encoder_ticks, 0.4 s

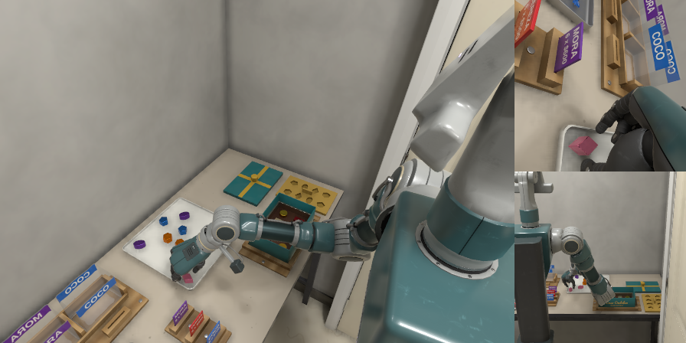R joints 11 25 -21 101 35 -61 -40, 529 -123 840, 26 -17 -95, 55 83 0, 21, tips 15 21 125, 15 71 126, 7 44 74, -10 40 66, -21 39 60. Torso joints 787. Base. Camera 170 287 1628, 29 -72 -63, -92 -40 4
2172,2333,1810,3196,2446,1349,1597,21,15,21,125,15,71,126,7,44,74,-10,40,66,-21,39,60,787,0,0,2048

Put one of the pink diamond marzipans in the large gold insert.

2169,2329,1804,3175,2440,1369,1588,11,15,27,124,16,65,125,7,43,74,-10,41,65,-21,39,60,787,0,0,2048
